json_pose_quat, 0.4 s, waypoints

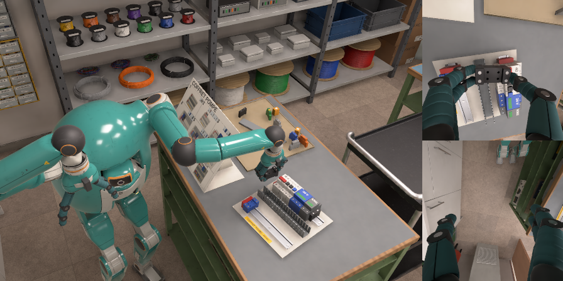R 377 -225 386, 0 0 -100, 0 100 0, 126, tips 0 -75 146, 12 74 147, -12 74 147. L 480 437 136, -9 21 -97, 27 95 18, 53, tips 0 35 145, 12 -35 147, -12 -36 147. Base. Camera 1066 -432 1215, -54 51 -67, 67 74 2
{"right": {"position": [0.377, -0.225, 0.386], "rotation": [0.001, 0.000, 1.000, 0.000], "gripper": 0.126, "thumb": [0.000, -0.075, 0.146], "index": [0.012, 0.074, 0.147], "middle": [-0.012, 0.074, 0.147]}, "left": {"position": [0.480, 0.437, 0.136], "rotation": [0.060, -0.130, -0.985, -0.100], "gripper": 0.053, "thumb": [0.000, 0.035, 0.145], "index": [0.012, -0.035, 0.147], "middle": [-0.012, -0.036, 0.147]}, "base": [0.000, 0.000, 0.000]}

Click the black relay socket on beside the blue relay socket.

{"right": {"position": [0.377, -0.225, 0.385], "rotation": [0.000, 0.001, 1.000, 0.000]}, "left": {"position": [0.526, 0.344, 0.109], "rotation": [0.067, -0.050, -0.992, -0.093], "gripper": 0.039, "thumb": [0.000, 0.013, 0.139], "index": [0.012, -0.016, 0.143], "middle": [-0.012, -0.017, 0.143]}, "base": [0.001, 0.000, 0.000]}
